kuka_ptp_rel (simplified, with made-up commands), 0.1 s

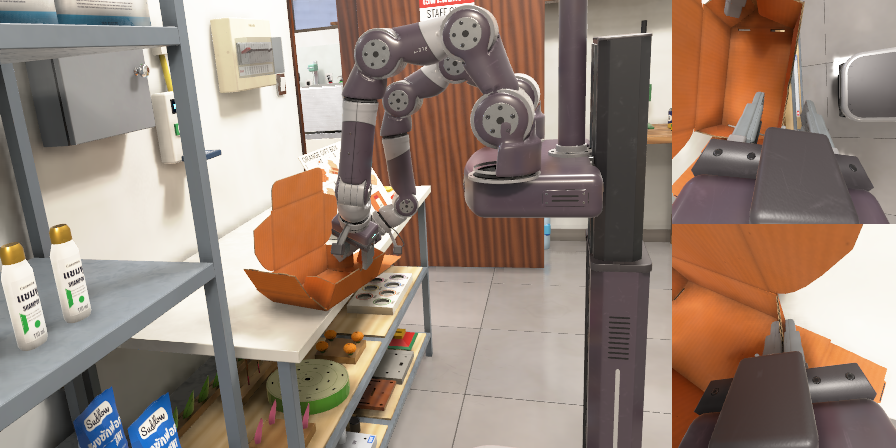R joints 2 55 51 79 -21 -61 -3, 519 -132 821, 78 29 -56, 36 -93 1, 6. L joints 0 20 65 86 -83 -32 -23, 403 70 889, 21 -53 -82, -91 21 -36, 52. Torso joints 783. Base. Camera -29 1336 1339, 34 -90 -27, -94 -33 -9

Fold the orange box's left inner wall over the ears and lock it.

R: GRIP(0.0)
